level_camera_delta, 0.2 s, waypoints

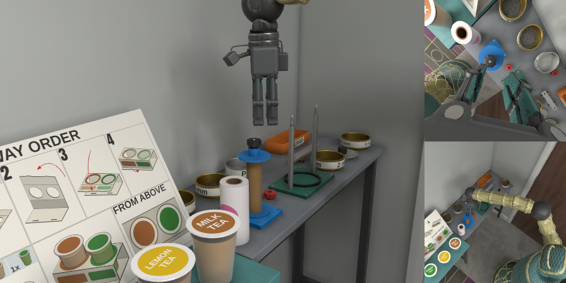R 107 224 871, 2 100 -1, 8 1 100, 45. Camera 462, -1 31 95, 100 4 0

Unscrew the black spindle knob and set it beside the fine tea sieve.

R481514490500514501499
